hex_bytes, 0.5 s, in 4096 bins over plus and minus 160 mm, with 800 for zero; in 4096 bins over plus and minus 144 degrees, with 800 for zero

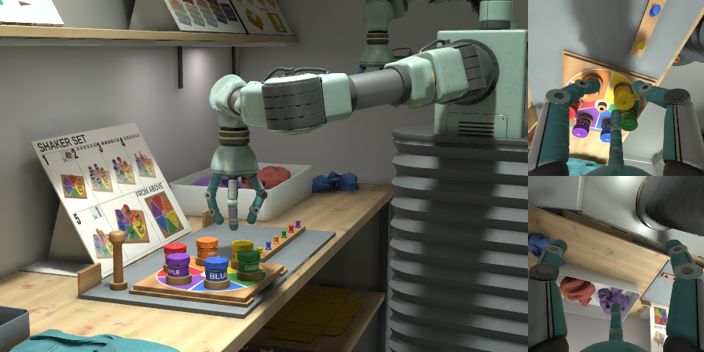R 302 141 2092, 0 100 0, -50 0 -87, 142, tips 0 -82 147, 71 41 147, -71 41 147. L -57 335 1498, 0 100 0, 88 0 47, 54, tips 0 35 146, 30 -18 147, -30 -17 146. Base. Camera 447, 0 16 99, 100 0 0

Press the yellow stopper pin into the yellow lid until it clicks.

7FD7F680480080080000080080080080080080080080080092BA889E58018058079EA800800800800800800800800800800800800
